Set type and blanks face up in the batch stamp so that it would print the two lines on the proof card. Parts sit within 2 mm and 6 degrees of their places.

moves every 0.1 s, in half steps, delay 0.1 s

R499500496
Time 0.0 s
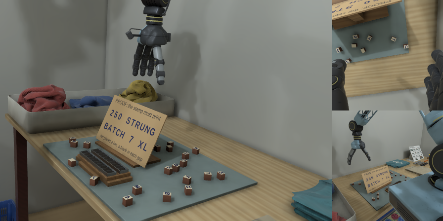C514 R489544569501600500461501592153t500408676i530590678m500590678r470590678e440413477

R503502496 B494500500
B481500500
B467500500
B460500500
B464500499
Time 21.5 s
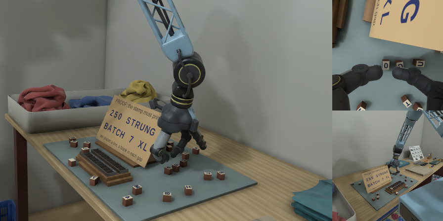C514 R508592491490598520565491576015t500479658i530625657m500518660r470625657e453436443

hold
hold
R502506498
R503516496
R503528496
R503532496
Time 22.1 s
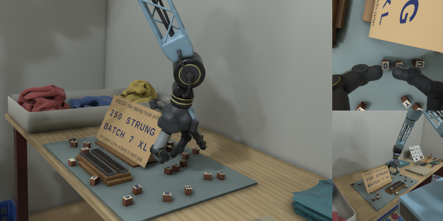C514 R509592491490598520565491576015t500479658i530625657m500518660r470625657e453436443

R503530496
R502524498
R502516498
R500510498
R500508498
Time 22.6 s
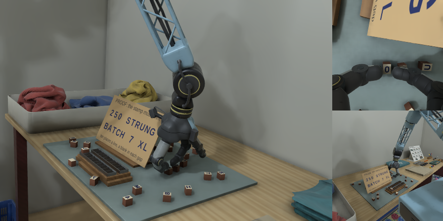C514 R509599490490597520565491576015t500479658i530625657m500518660r470625657e456440443

hold
hold
Rt500502500m500498500
Rt500505500m500495500
Rt500505500
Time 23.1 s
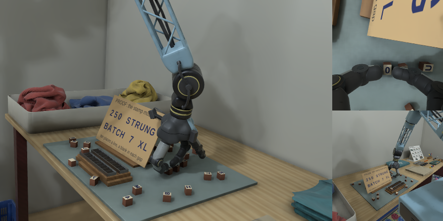C514 R509600490490598520565491576014t500480658i530625657m500517660r470625657e457441443

Rt500505500m500495500
Rt500504500m500495500
Rt500500499i500499501m500497498r500499501
Rt500501497i500493506m500494496r500494505
Rr500493506
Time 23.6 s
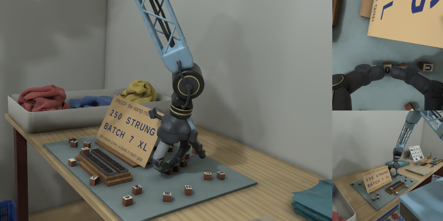C514 R509600490490598520565491576008t500483659i530624657m500514661r470624657e456441443

Rt500504498i500492506m500494497r500493506
Ri500492506r500492506
Ri500492506r500492506
Ri500492505r500492506
Ri500492505r500493505
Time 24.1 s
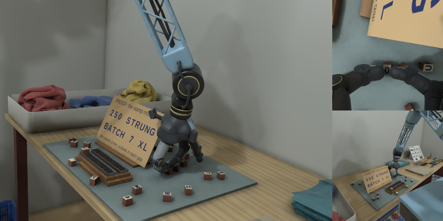C514 R509600490490598520565491576008t500483658i530612667m500514660r470613667e457441443

Ri500493504
R502498498i500492504r500499500
R503490494r500500499
R506482477500498502500r500499500
R507478453500492502500r500495503
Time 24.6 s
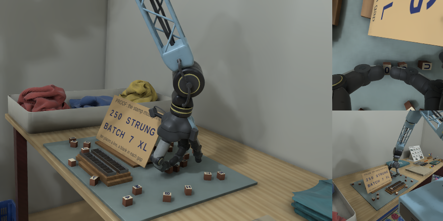C514 R509598490490598520565491576008t500483658i530601673m500514660r470607670e456440443

R500476417500472500500r500493504
R484476390500446500500
R456476388498426502500
R431478409498416502500
R406478455498408502500
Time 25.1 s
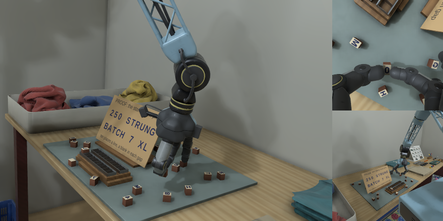C514 R502591466483598513526492596008t500483658i530600673m500514660r470600674e452435429

R387480497496406501500
R388484546496410501500
R401486578496420501500
R426494586496442501500
R450502579498464502500
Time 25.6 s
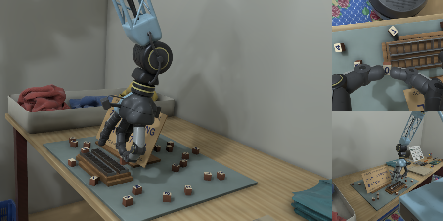C514 R476585473480598495450494586008t500483658i530600673m500514660r470600674e441423433

R473512557500484502500
R493516533
R500516514
R501512504
hold
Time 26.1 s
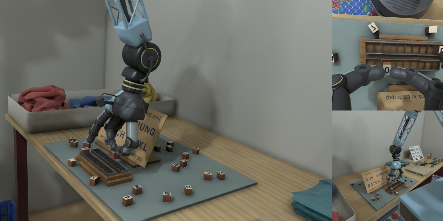C514 R470588484480598492441495580008t500483658i530600673m500514660r470600674e441423442

R504504499
hold
R502504498
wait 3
R505504497
R505508497498498500500
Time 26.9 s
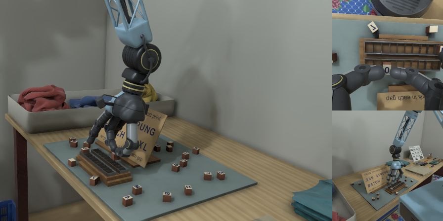C514 R470588484480598492441495581008t500483658i530600673m500514660r470600674e442424442

R505512497
R502512498
R503514496
R502514498
R502516500
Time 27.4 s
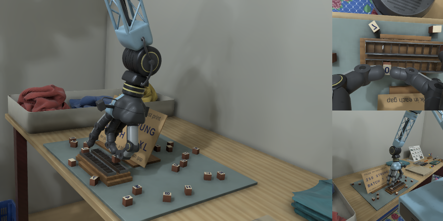C514 R471591483481598491440495580008t500483658i530600673m500514660r470600674e443425443

R502514498
R503514496
R502514498
hold
hold
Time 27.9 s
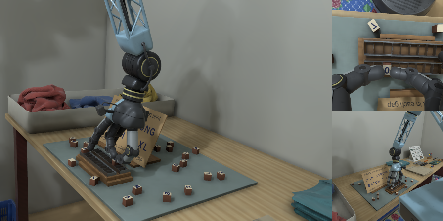C514 R471594483481598491440495580008t500483658i530600673m500514660r470600674e445427444

hold
hold
Rt500503499m500495498
R502500498t500501499m500498499
R502498498t500499500m500501500
R505494497
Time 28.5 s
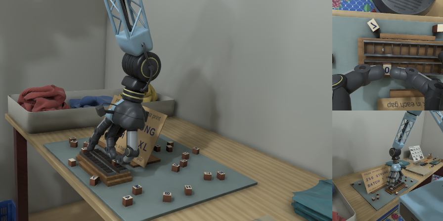C514 R471594483481598491440496580008t500483659i530600673m500514660r470600674e445427444

R515490484t500498500m500502500
R529488466500502500500t500496500i500510494m500504500r500510494
R547496440503514496500t500497500i500514491r500516490
R561502418503528492500i500515491r500516489
R569506405504544486500i500511493r500514490
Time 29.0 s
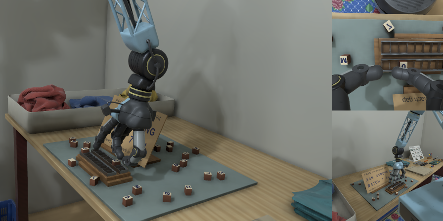C514 R478591474482598493446496584015t500480658i530610667m500517660r470612667e444426439

R573506406505554482500i500508494r500510492
R581500417503558482500i500508494
R589494434501556482500r500502498
R582498456498544486500t500501500i500504497r500504496
R567504474498530490500
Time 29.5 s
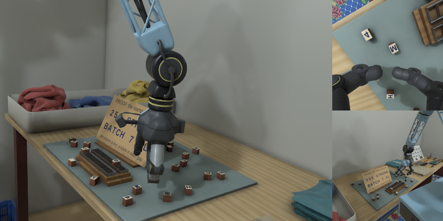C514 R499590453496600501492498600016t500479658i530624657m500518660r470621661e444427426

R547512485497518493500
R528516490499510496500
R513512494
hold
hold
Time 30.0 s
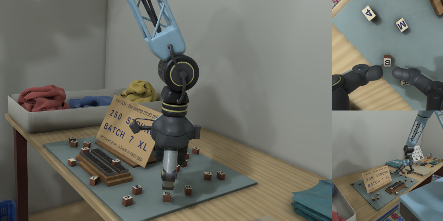C514 R507592450500600501504499600015t500480658i530625657m500518660r470621660e448431427

hold
R502516500
R502528500
R502532500
R502528498
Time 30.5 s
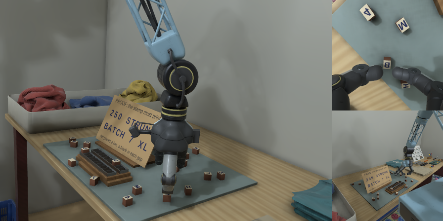C514 R507596450500600500504500600015t500480658i530625657m500518660r470621660e449432427

R502522498
R502518498
hold
R502506498
Rt500502500m500498500r500504497
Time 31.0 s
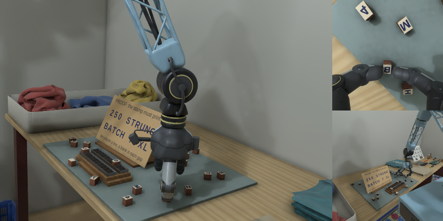C514 R507599450501600500504500600015t500480658i530625657m500518660r470621660e452435427

Rt500505500m500495500
Rm500495500
R500504498t500505500m500495500
Rt500499499m500499499
Rt500501498i500499501m500496497r500498502
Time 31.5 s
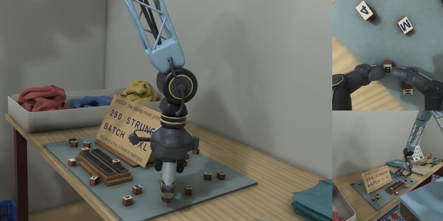C514 R507599450501600500504500600008t500484659i530625657m500514661r470625657e452435427

Rt500502497i500495504m500494496r500493506
Rt500503498i500492507
Ri500492507m500495498r500492506
Ri500492506r500492506
Rr500492506
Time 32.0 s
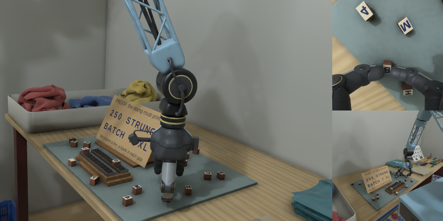C514 R507600450501600500504500600008t500483658i530617664m500514660r470616664e452435427

Ri500495503r500492505
R502498500i500494504r500493504
R502488500500502500500i500493504r500495503
R500470500500510500500i500493504r500494503
R494456501500524502500r500494503
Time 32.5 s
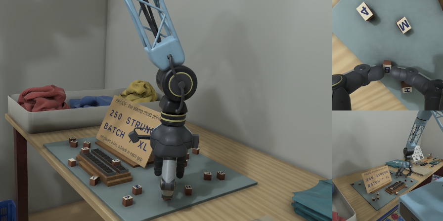C514 R507597450501600500505500600008t500483658i530606671m500513660r470606671e451434427

R482446509500552502500i500495502e442430601
R471448516500578502500
R463460521500592502500
R454478521500596502500
R454488523500596502500
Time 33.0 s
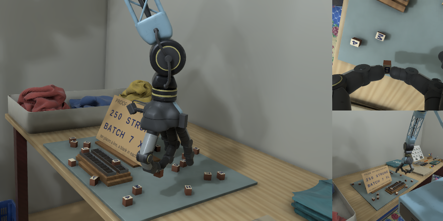C514 R500584454501600500563499578008t500483658i530600673m500513660r470601673e441423438

R456492524500594502500
R456498522500594502500
R456502522500594502500
R454504523500594502500
R452504525500594500500
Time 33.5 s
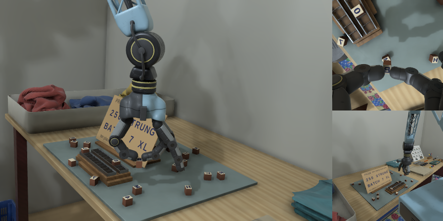C514 R487582461501600500600499500008t500483658i530600673m500513660r470601673e433417454

R450506525500594500500
R445510526500592502500
R447516526500580502500
R452520525500562502500
R465524517500534502500
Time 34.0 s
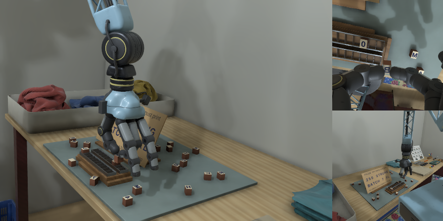C514 R473584468501600500568499427008t500483658i530600673m500513660r470601673e425414469

R480526509
R491524503
R498516498
R503510496
R502508498
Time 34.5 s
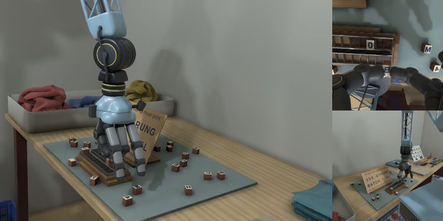C514 R469588470500600500561499420008t500483658i530600673m500513660r470601673e426415472

R502508498
hold
hold
R502506498500502500500
hold
hold
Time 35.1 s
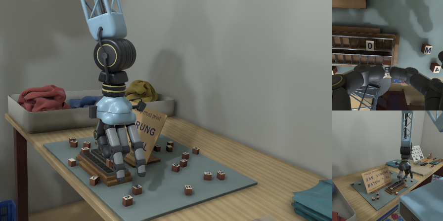C514 R469588471500600500560499420008t500483658i530600673m500513660r470601673e426415472

R501504496
hold
R501506496
R500512498
R500514498498500500500
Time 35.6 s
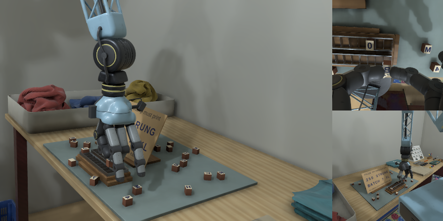C514 R469588470501600500560499420008t500483658i530600673m500513660r470601673e426415472

R500516498
R500516498
R503518496
R503518496
R501516496
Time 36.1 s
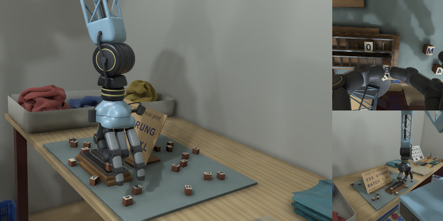C514 R469591470501600499560498420008t500483658i530600673m500513660r470601673e428417472

R501516496
R500518498
R502516498
hold
hold
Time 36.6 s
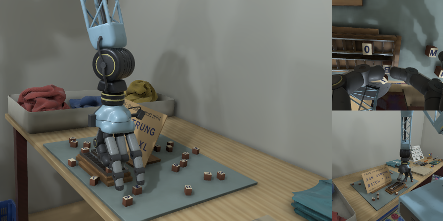C514 R469594470501600499560498420008t500483658i530600673m500513660r470601673e431419472

hold
hold
hold
R501506496
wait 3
Rt500502499m500498499
R500504498t500500499m500499500
R500500498t500499500m500501500
R505498497
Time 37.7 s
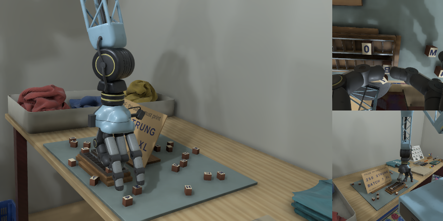C514 R469594470501600499560498420008t500483658i530600673m500514660r470601673e431419471

R523494497t500498500m500502500
R546492501500498500500t500497500i500512493m500504500r500512493
R580498506i500515491r500518489
R608506508498498500500i500515491r500519488
R624512513498498500500i500512492r500512491
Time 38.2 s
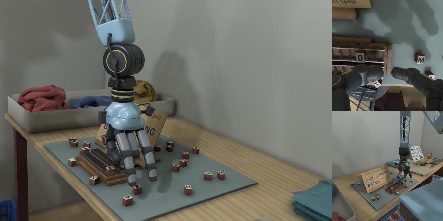C514 R478591471502600499561498421014t500480658i530609668m500517660r470610668e431420474

R625512517498496498500i500510492r500507494
R622506524r500504496
R618502536497496495500
R605494558i500502498r500505496e480542606
R587488580497498495500e469536611
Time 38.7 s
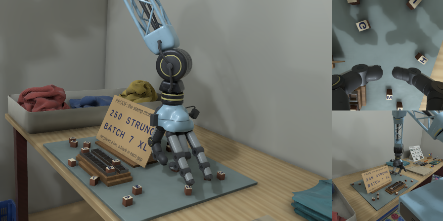C514 R511592477502600497563496422015t500479658i530623658m500518660r470621661e442434482

R559484602497496495500e455526613
R533486614r500501499
R512492619498498498500
R501498615498498498500
R493510598498496498500
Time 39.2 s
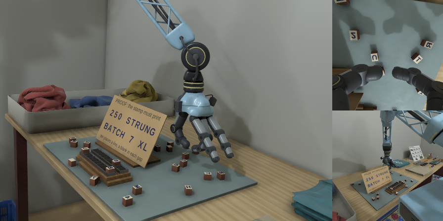C514 R525588504505600494564493424015t500479658i530624657m500518660r470625657e439442499

R493522574498498498500
R497528544
R499526520
R499518506
hold
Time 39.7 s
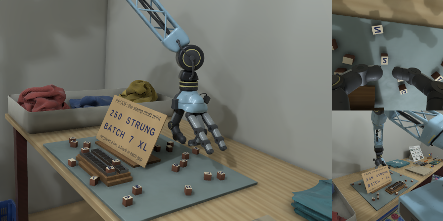C514 R523592522506600493565491425015t500479658i530624657m500518660r470625657e436448509

hold
hold
hold
hold
R502516498
R502528498
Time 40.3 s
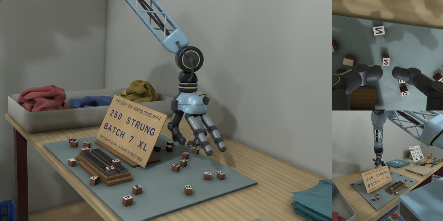C514 R523592522506600493565491425015t500479658i530624657m500518660r470625657e436448509

R502534498
R502530498
R500522498
R502516498
R503510496
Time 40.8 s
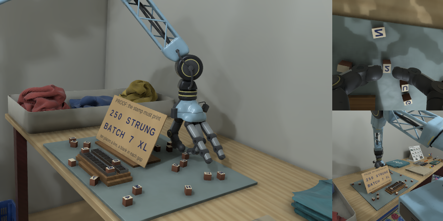C514 R523599522506600493565491425015t500479658i530624657m500518660r470625657e438452510

R501508496
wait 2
Rt500502500m500498500
Rt500505500m500495500
Rm500495500
Rt500504500m500494499
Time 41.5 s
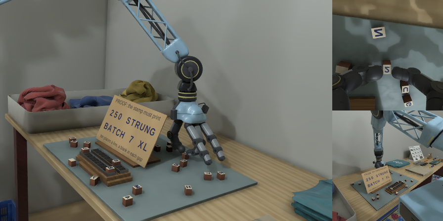C514 R523600522506600493565491425014t500480658i530624657m500517660r470625657e439452510

Rt500499500m500499499
Rt500501499i500498502m500497498r500498502
Ri500494505m500496497r500494506
R502504498t500503498i500493506m500496498r500493506
Ri500492506r500493506
